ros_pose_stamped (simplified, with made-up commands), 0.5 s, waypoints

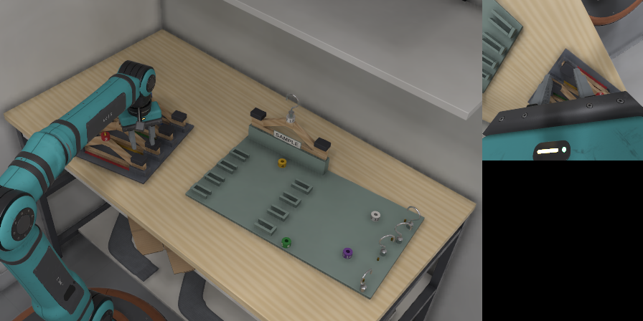R 457 39 151, 0 1 -100, -76 65 0, 42. Camera -613 -798 1376, 65 32 -69, 46 -89 3
pose: {position: {x: 0.4566, y: 0.0387, z: 0.1506}, orientation: {x: -0.419, y: 0.908, z: 0.002, w: 0.003}}
gripper: {position: 0.0423}

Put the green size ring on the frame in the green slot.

pose: {position: {x: 0.4436, y: -0.1756, z: 0.1506}, orientation: {x: -0.419, y: 0.908, z: -0.002, w: 0.001}}
